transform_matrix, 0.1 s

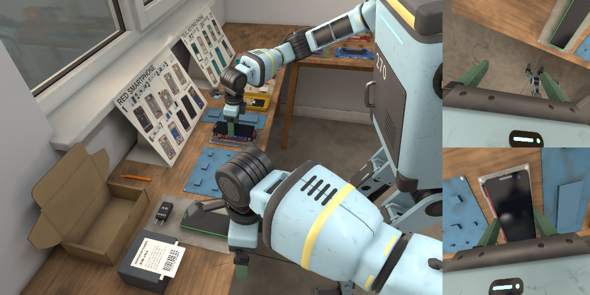R 509 -165 811, 2 -2 -100, -13 -99 2, 70. L 416 402 962, 0 0 -100, 0 -100 0, 110. Base. Camera 393 689 1493, 15 -72 -67, -99 -15 -5
right matrix: 0.992 -0.127 0.023 0.509 -0.126 -0.992 -0.021 -0.165 0.025 0.018 -1.000 0.811; gripper: 0.070
left matrix: 1.000 0.000 0.000 0.416 0.000 -1.000 0.000 0.402 0.000 0.000 -1.000 0.962; gripper: 0.110
base: 0.000 0.000 0.000

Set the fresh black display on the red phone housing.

right matrix: 0.992 -0.127 0.022 0.505 -0.126 -0.992 -0.021 -0.159 0.025 0.018 -1.000 0.806; gripper: 0.060
